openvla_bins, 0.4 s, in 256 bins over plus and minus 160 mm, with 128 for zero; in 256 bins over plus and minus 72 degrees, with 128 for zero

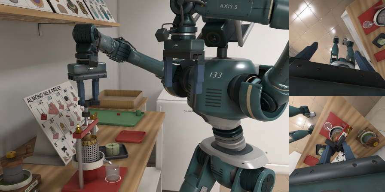R -176 17 868, 1 98 21, -79 13 -60, 34. L 100 -28 729, 0 98 21, -53 -18 83, 110. Base. Camera 491, 0 -98 -21

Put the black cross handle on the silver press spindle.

118 126 142 128 129 128 65 128 128 128 128 128 128 255 128 128 128
